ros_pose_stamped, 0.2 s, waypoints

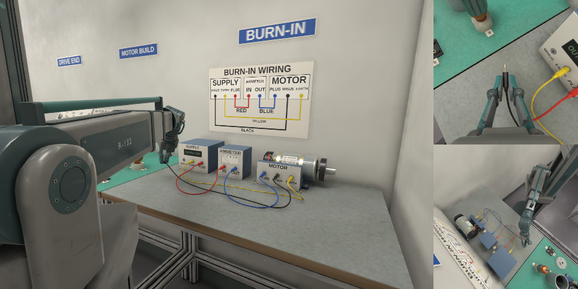R 179 709 86, -20 55 -81, 94 34 0, 11. Base. Camera 238 -257 337, 17 97 -19, 99 -17 0
pose: {position: {x: 0.1793, y: 0.7092, z: 0.0862}, orientation: {x: -0.547, y: -0.780, z: -0.175, w: 0.250}}
gripper: {position: 0.0109}
base: {forward: 0.0000, left: 0.0000, turn_left: 0.000}

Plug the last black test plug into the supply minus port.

pose: {position: {x: 0.1854, y: 0.7196, z: 0.0942}, orientation: {x: -0.625, y: -0.717, z: -0.202, w: 0.234}}
gripper: {position: 0.0001}
